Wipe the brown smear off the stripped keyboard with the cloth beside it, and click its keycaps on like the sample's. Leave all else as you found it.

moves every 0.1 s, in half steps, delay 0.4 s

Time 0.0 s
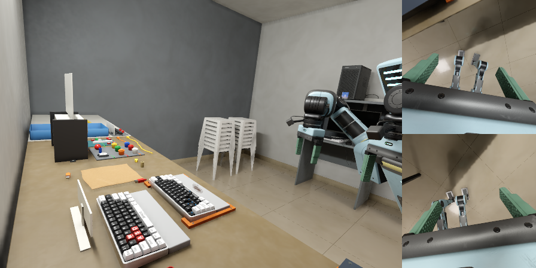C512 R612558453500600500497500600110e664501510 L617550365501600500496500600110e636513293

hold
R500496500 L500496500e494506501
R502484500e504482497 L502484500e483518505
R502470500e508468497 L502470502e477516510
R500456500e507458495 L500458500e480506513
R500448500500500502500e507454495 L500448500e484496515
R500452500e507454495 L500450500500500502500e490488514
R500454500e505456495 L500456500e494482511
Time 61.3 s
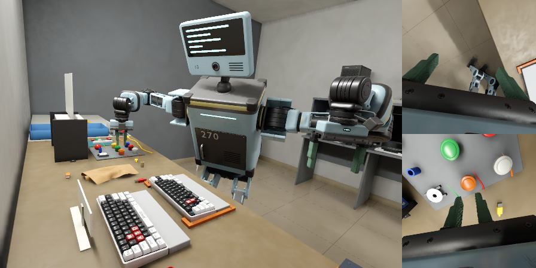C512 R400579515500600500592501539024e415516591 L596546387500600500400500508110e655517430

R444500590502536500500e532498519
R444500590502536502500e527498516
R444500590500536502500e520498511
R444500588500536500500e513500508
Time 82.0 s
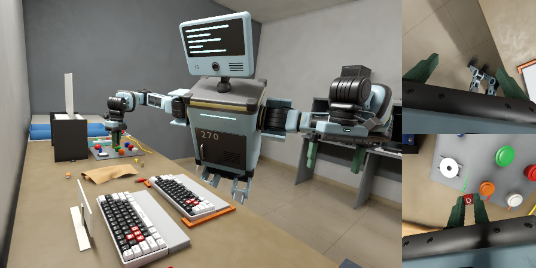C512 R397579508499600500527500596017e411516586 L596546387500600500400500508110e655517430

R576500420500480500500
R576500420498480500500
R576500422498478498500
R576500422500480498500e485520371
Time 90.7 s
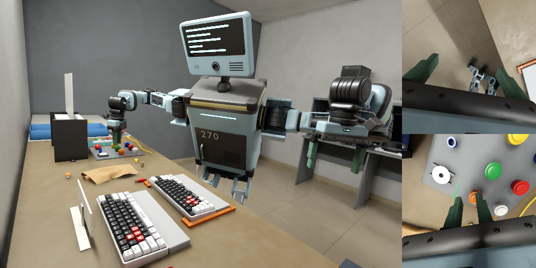C512 R393579518500600499519501598025e417514592 L596546387500600500400500508110e655517430

R435500582500518500500
R432500580500518500500
R432500580500516502500e496508499
R433500582500516502500e491510495
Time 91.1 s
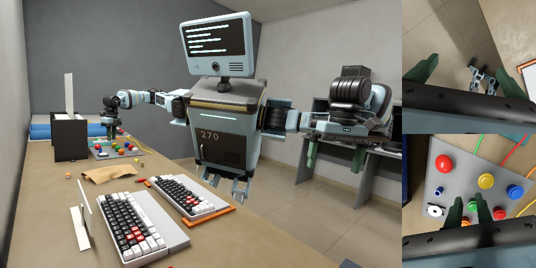C512 R376579538500600500533500594025e424514598 L596546387500600500400500508110e655517430

R435502582500516500500e486508490
R435504582502518500500e477510484
R434516578502518502500
R437530571500518502500
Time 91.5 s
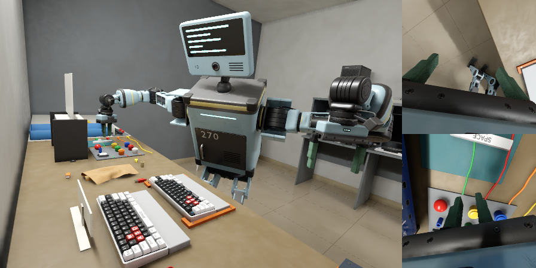C512 R361579556500600500545500589025e425514599 L596546387500600500400500508110e655517430

R452538555500514500500
R469538534500510500500
R484524515
hold
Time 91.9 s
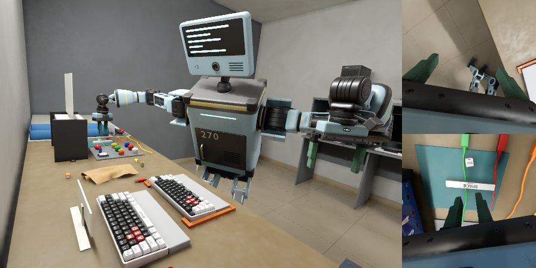C512 R349580572500600500555500584025e421516596 L596546387500600500400500508110e655517430

hold
hold
R500516500
R500530498
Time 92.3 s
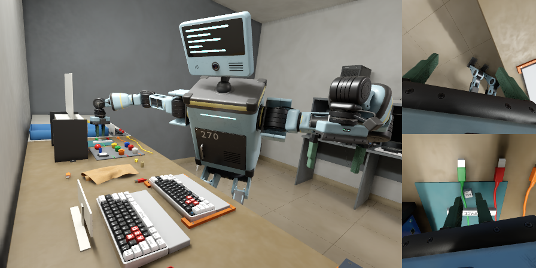C512 R339588583500600500563500578025e415519591 L596546387500600500400500508110e655517430

R500528498
R500520500
R500512500
hold
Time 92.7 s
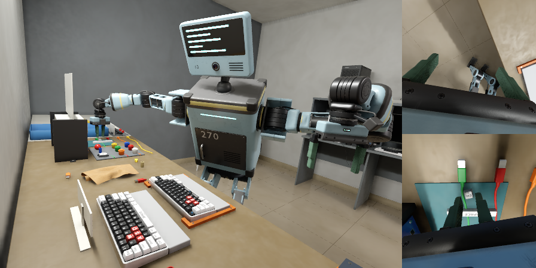C512 R339589583500600500563500578025e415519591 L596546387500600500400500508110e655517430

hold
R500500498500500500489
hold
R500500500
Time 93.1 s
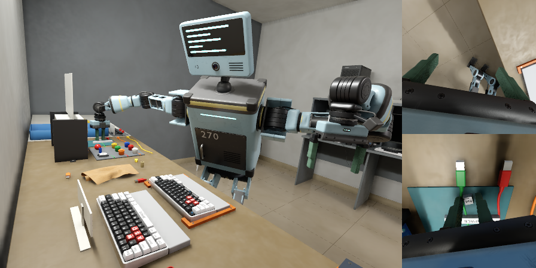C512 R339594583500600500563500578025e414520590 L596546387500600500400500508110e655517430

Re502504502
R500498500
R500492500500500500496
R500484502
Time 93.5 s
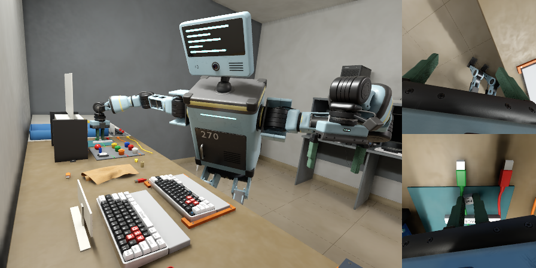C512 R339594583500600500563500578017e414520590 L596546387500600500400500508110e655517430

R500470502
R500462500
R502474500
hold
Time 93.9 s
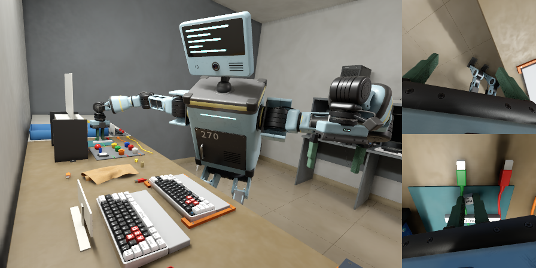C512 R339594583500600500563500578017e414521590 L596546387500600500400500508110e655517430

hold
hold
R512480484500506500500e512496510
R527460465502512500500e526486520
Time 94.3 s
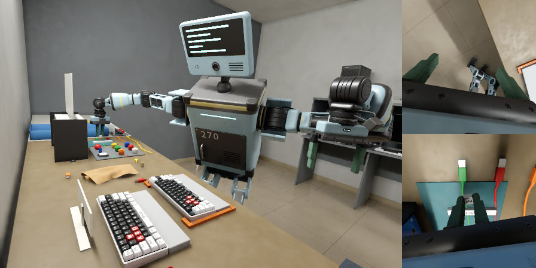C512 R339587583500600500563500578017e415518591 L596546387500600500400500508110e655517430

R547460443502518500500e531480525
R563474427500524500500e533482527
R567488418500524500500
R569496414498522498500
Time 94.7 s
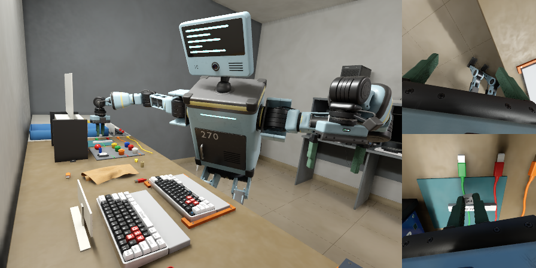C512 R341584580500600500565500576017e416518592 L596546387500600500400500508110e655517430

R570500411498522498500e516490510
R571502413500522498500e509498507
R571502415500522498500
R569500416498522498500
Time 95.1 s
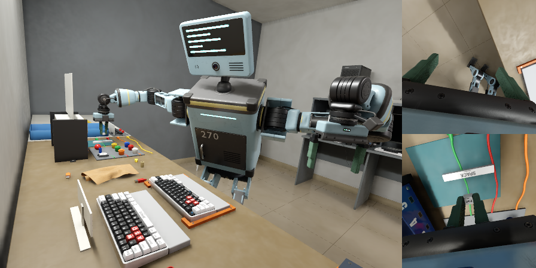C512 R355579564499600501577500564017e423514597 L596546387500600500400500508110e655517430

R571502413498522498500e488496490
R571502413500522500500e479506485
R571500413500524500500
R569500414500524498500
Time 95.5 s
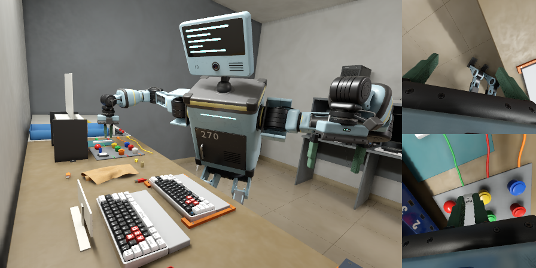C512 R368579548500600501585500552017e425512599 L596546387500600500400500508110e655517430

R569502414500522498500
R569502416500522500500e452518455
R569500416498522500500e449526448
R569500416498522498500
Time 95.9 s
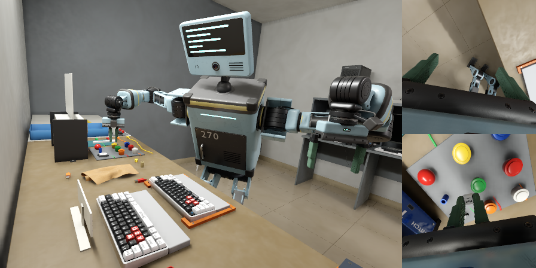C512 R386579527500600501594500535017e421512595 L596546387500600500400500508110e655517430

R569500414500522498500
R569500414500524500500
R569500416500524500500
R571500415500522498500
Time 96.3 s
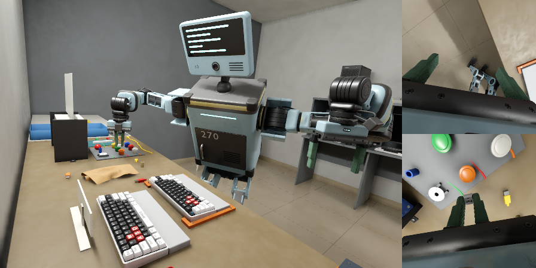C512 R402579508500600500598500519017e411515586 L596546387500600500400500508110e655517430

R569500414500522498500
R569500414498524500500
R571502413498524500500
R571500413500522500500e490528368
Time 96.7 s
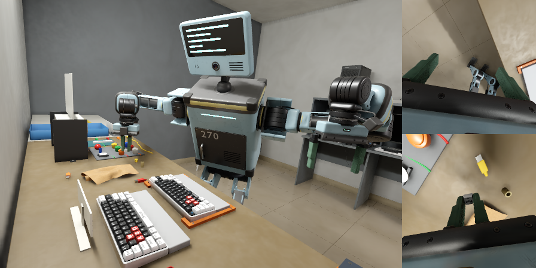C512 R417579489500600501600500502017e398521566 L596546387500600500400500508110e655516430

R571500413500522498500e502518368
R569500416500522500500
R571500415500522500500
R569500416500522498500
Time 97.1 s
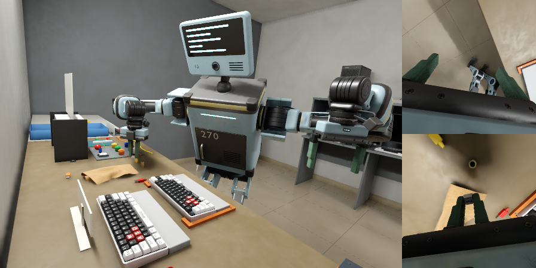C512 R433579470500600500599500485017e391529538 L596546387500600500400500508110e655516430

R571500413498522498500
R571500413498522500500
R569500416500522500500
R569500416500522500500
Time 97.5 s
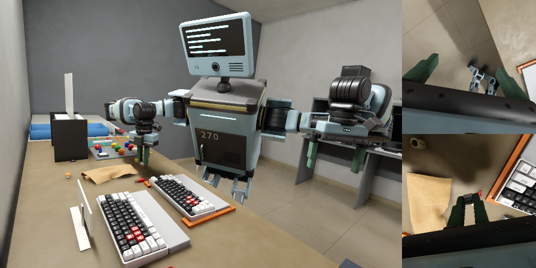C512 R446579454500600501596500471017e394533509 L596546387500600500400500508110e655517429

R569500416498522500500
R569500416498522498500
R569500414500522498500e575490427
R571500413500522500500
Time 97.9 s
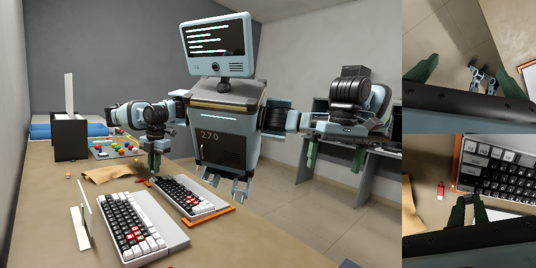C512 R464579432500600501588500453017e405536486 L596546387500600500400500508110e655517429

R571498413498520500500
R571500413498520498500
R569506416498524498500
R565514418500524500500
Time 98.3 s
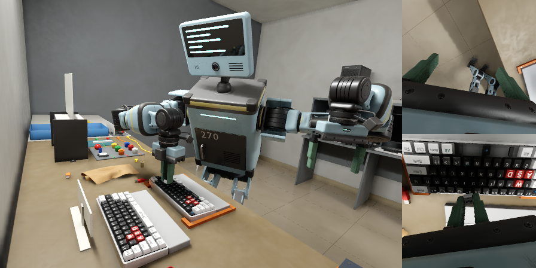C512 R479579414500600501579500439017e421535468 L596546387500600500400500508110e655517429

R552522435500518500500
R535526456498512500500
R514518477
hold
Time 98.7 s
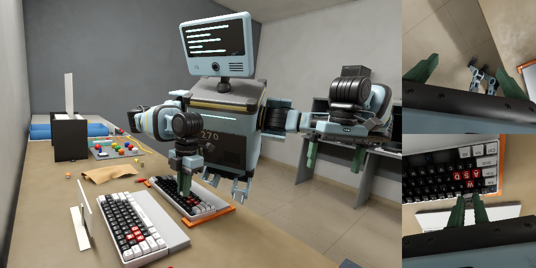C512 R495580395501600501567500426017e442533455 L596546387500600500400500508110e655517429

hold
hold
R498508498500500502500
R496512499501502504500
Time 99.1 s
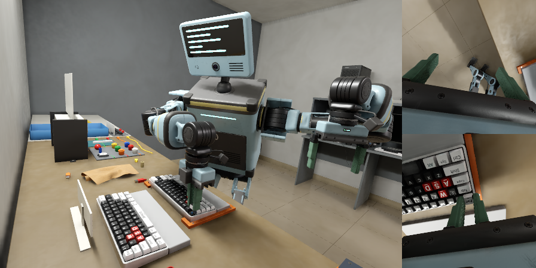C512 R502584387500600500562500421017e458533450 L596546387500600500400500508110e655517429

R496512499
R496510499500500500510
R498506500500500500505
hold
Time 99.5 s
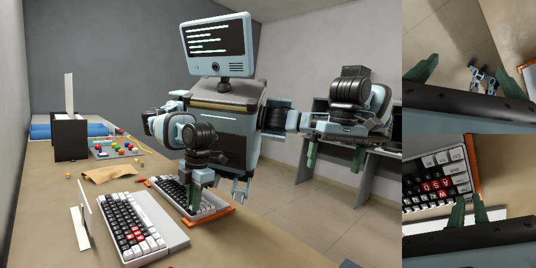C512 R501585387499600500562501421017e458533450 L596546387500600500400500508110e655517430

hold
hold
R500494500500500498500
R500488500499500496500
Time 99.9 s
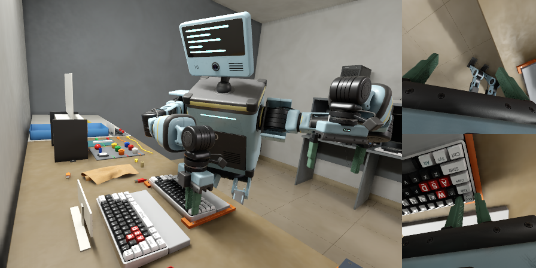C512 R501587387499600500561501421022e458534450 L596546387500600500400500508110e655517430

R500490500
hold
hold
hold
hold
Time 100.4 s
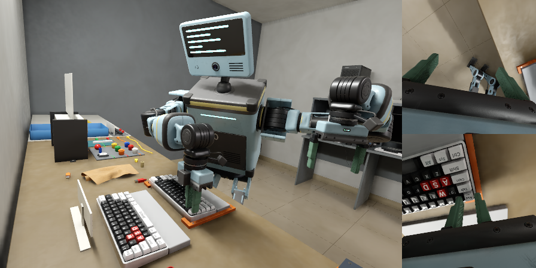C512 R501585387500600500561500421022e457534451 L596546387500600500400500508110e655517430

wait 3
R502500500500500500478
hold
R500500500
hold
R500502502
R502508502
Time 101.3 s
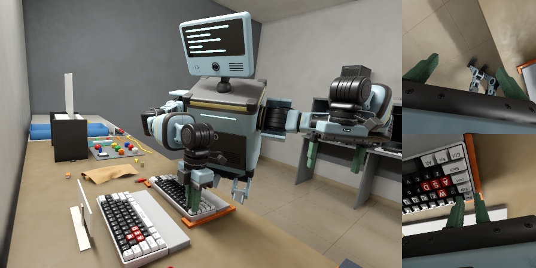C512 R501585387500600500561500421019e457534451 L596546387500600500400500508110e655517430

R502514502
R500518502
R500524502
R500532500
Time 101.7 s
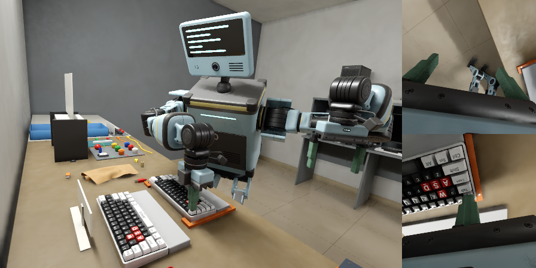C512 R501585387500600500561500421000e457534451 L596546387500600500400500508110e655517430

R500536500
R500534502
hold
hold
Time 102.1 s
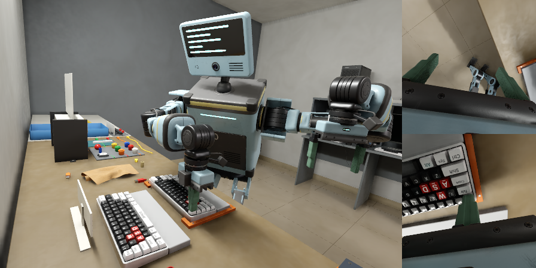C512 R501586387500600499561499421000e457534451 L596546387500600500400500508110e655517430

R498506502
R493480509
R473462533
R451456561500500500510
R436474580500498500507
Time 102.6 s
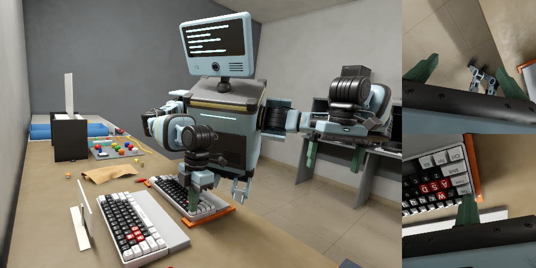C512 R501586387500600499561499421000e457535451 L596546387500600500400500508110e655517430

R431490582500498500504
R431500584
R431500586502500500506
R429498587
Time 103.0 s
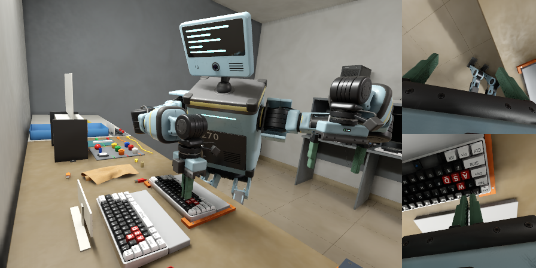C512 R494580396500600499561500421010e447533453 L597546387500600500400500508110e655517430

R429500585
R431502586
R431500586500500500504
R431500584
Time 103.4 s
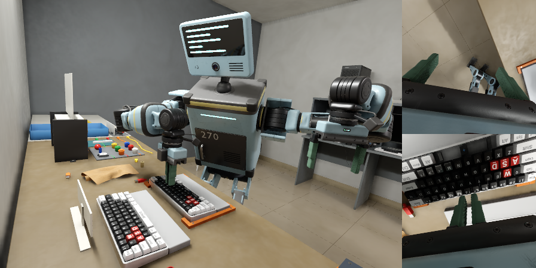C512 R479579414500600499562499421010e425535465 L596546387500600500400500508110e655517430

R429500585502500502500
R431500584
R431500586502500500505
R431502586e460482614
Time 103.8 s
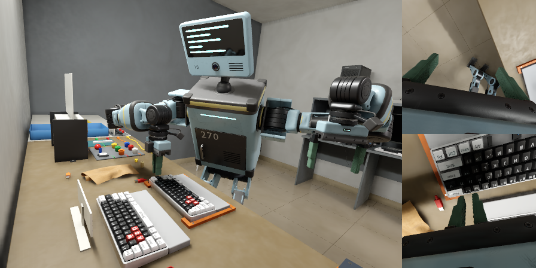C512 R464579433501600499562499421014e408537482 L596546387500600500400500508110e655517430

R433500584
R433500584
R431500584500500502505
R431500584
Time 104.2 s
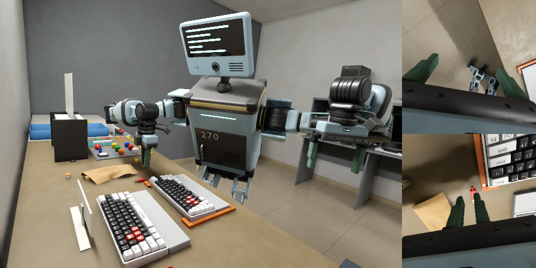C512 R448579452501600500562499421019e396536504 L596546387500600500400500508110e655517430

R433500584
R433500584
R433500584
R433500582
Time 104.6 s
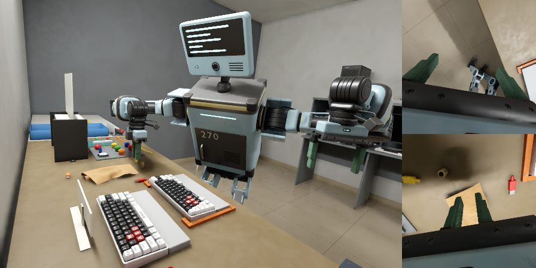C512 R433579470500600499562499421024e391531532 L596546387500600500400500508110e655517430

R433500584502500500503e552460603
R431500584e556466596
R431500584e559472586
R433500584500498502500
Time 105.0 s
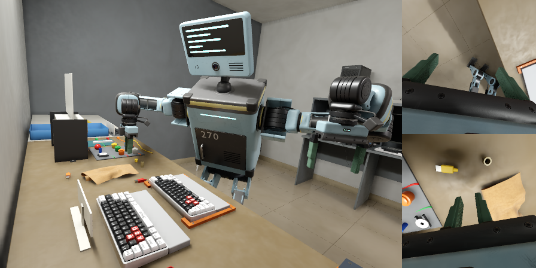C512 R420579487500600500562499421024e396523560 L596546387500600500400500508110e655517430

R433500584
R433500584
R433500582500500500500e547486541
R431498582e540494532
